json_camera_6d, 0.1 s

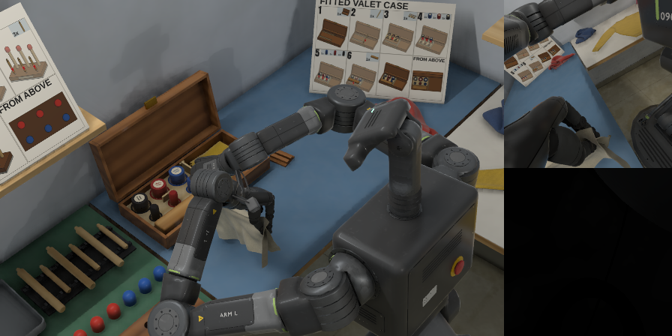R -107 58 1875, 2 37 93, -100 8 -1, 0, tips 14 49 124, 26 48 125, 7 51 128, -10 43 56, -22 41 51. L 32 142 1777, 19 80 57, -68 53 -51, 0, tips 13 -40 124, 25 -47 124, 7 -49 127, -10 -43 56, -22 -41 51. Base. Camera 1496, -5 -72 -69
{"right": {"position": [-0.107, 0.058, 1.875], "rotation": [0.079, 0.925, -0.372, -0.997, 0.081, -0.011], "gripper": 0.000, "thumb": [0.014, 0.049, 0.124], "index": [0.026, 0.048, 0.125], "middle": [0.007, 0.051, 0.128], "ring": [-0.010, 0.043, 0.056], "little": [-0.022, 0.041, 0.051]}, "left": {"position": [0.032, 0.142, 1.777], "rotation": [0.709, 0.289, -0.643, -0.678, 0.530, -0.509], "gripper": 0.000, "thumb": [0.013, -0.040, 0.124], "index": [0.025, -0.047, 0.124], "middle": [0.007, -0.049, 0.127], "ring": [-0.010, -0.043, 0.056], "little": [-0.022, -0.041, 0.051]}, "base": [0.000, 0.000, 0.000]}

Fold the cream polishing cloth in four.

{"right": {"position": [-0.107, 0.057, 1.876], "rotation": [0.146, 0.903, -0.405, -0.989, 0.139, -0.047], "gripper": 0.000, "thumb": [0.019, 0.075, 0.110], "index": [0.019, 0.034, 0.119], "middle": [0.004, 0.033, 0.117], "ring": [-0.010, 0.044, 0.056], "little": [-0.021, 0.041, 0.052]}, "left": {"position": [0.033, 0.142, 1.778], "rotation": [0.710, 0.292, -0.641, -0.678, 0.530, -0.509], "gripper": 0.000, "thumb": [0.019, -0.068, 0.111], "index": [0.019, -0.035, 0.119], "middle": [0.004, -0.034, 0.117], "ring": [-0.010, -0.043, 0.056], "little": [-0.022, -0.041, 0.051]}, "base": [0.000, 0.000, 0.000]}
